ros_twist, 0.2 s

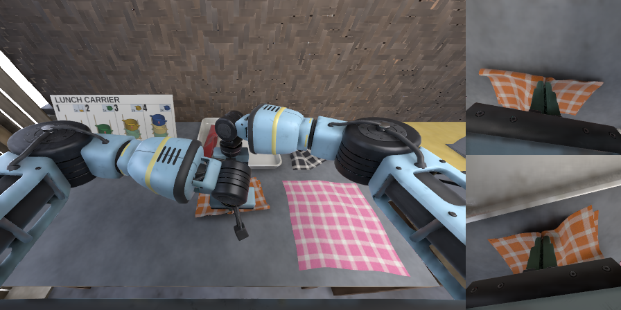R 531 7 842, -16 0 -99, 0 -100 0, 3. L 420 1 843, 23 0 -97, 0 100 0, 2. Base. Head 0 46. Camera 198 0 1304, 70 0 -72, 0 -100 0

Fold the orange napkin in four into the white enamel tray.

right_twist: {linear: {x: -0.002, y: 0.000, z: 0.041}, angular: {x: 0.00, y: 0.00, z: 0.00}}
right_gripper: {position: 0.000}
left_twist: {linear: {x: -0.002, y: -0.001, z: 0.037}, angular: {x: 0.00, y: 0.00, z: 0.00}}
left_gripper: {position: 0.000}
cmd_vel: {linear: {x: 0.000, y: 0.000}, angular: {z: 0.00}}
head: {pan: 0.00, tilt: 0.00}
